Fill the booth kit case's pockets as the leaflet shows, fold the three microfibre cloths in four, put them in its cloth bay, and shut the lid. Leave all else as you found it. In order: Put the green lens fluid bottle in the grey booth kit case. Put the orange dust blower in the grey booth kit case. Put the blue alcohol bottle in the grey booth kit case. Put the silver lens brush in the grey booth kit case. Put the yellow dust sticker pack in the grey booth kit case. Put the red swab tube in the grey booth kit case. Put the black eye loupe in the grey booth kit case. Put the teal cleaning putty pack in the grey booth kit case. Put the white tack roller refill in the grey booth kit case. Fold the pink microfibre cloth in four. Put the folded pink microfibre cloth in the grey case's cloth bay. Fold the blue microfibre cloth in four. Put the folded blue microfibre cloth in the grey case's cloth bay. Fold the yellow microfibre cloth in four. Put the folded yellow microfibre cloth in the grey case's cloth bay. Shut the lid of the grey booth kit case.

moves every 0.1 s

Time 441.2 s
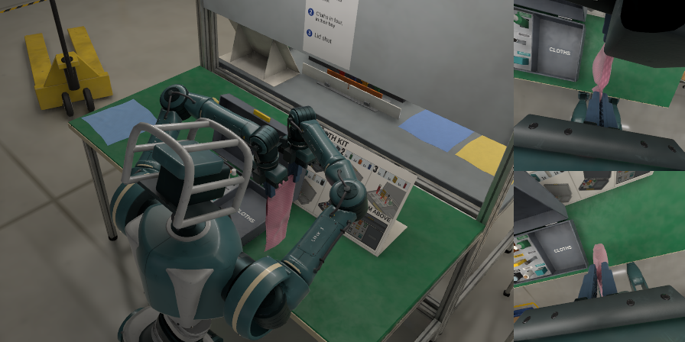C541 R530751535496600496568500427010e557706467 L512752518510599510568500427003e445696556

R487516508 L488516508
R490517506 L490517507500499500500
R493517505 L492517506
R496517504 L496517504
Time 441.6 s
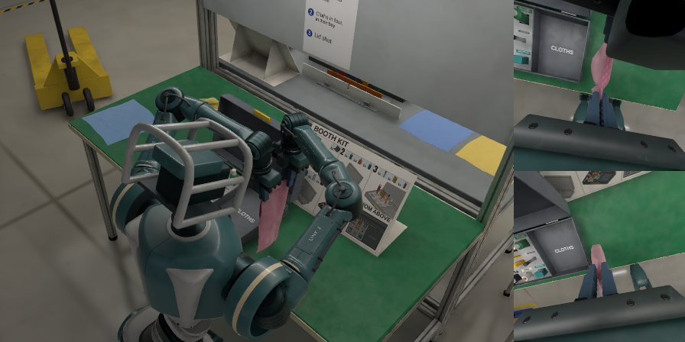C541 R526758538496600496568500427010e555710470 L508759521510599510569500428003e441700559

R498517501 L499517501
R502517497 L502517497e506504500
R506517494 L506516493e511502498
R509517491 L509516490
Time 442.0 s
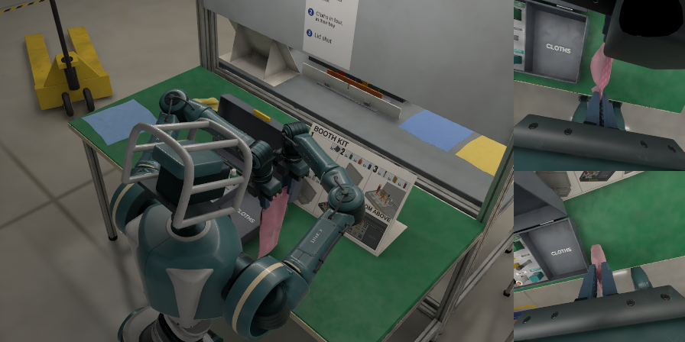C541 R528766536496600496568500427010e557713469 L510766519510599510569500428003e443702559

R511517488 L511517489
R513517486 L513517487
R514517485 L514518485
R515518483 L515518483
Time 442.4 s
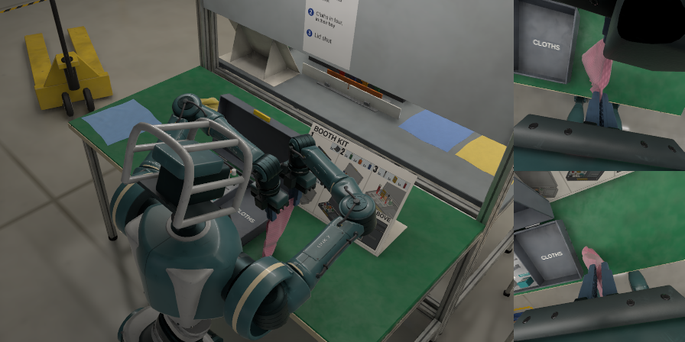C541 R533773531496600497569500427010e563716464 L515774514510599510569500428003e452705557

R516518483 L516518483
R516519482 L516518482
R516519483 L516519483
R516518483 L516519483
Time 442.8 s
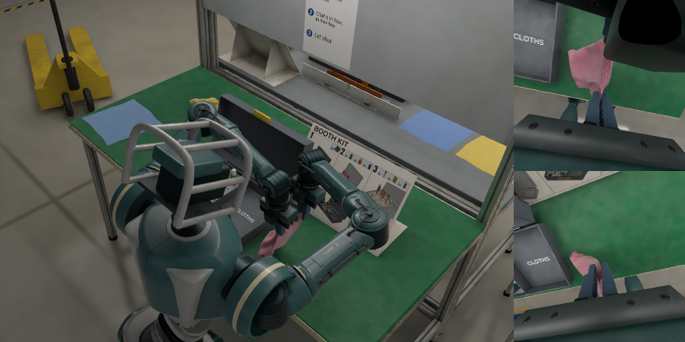C541 R539780524496600496569500427010e570720457 L521780507510599510569500428003e463709553

R516518483 L516518483e523507487
R515518484 L515517484
R514517485 L514517485
R513516486 L513517486
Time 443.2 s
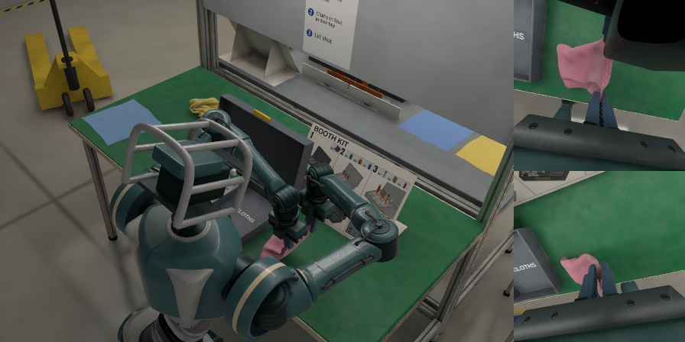C541 R546788517496600496569500427010e575723450 L528789500510599510569500428003e472712548

R513517486 L513516486
R513517485 L513516486
R513516486 L513517486
R513516486 L513517486
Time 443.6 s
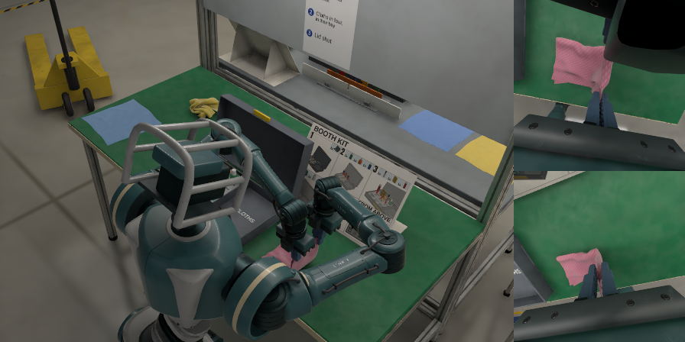C541 R552795511496600496569500427010e579726444 L534796494510599510569500428003e479717543

R513517486 L513516486
R513517485 L513516486
R513516485 L513516486
R514515485 L514516485
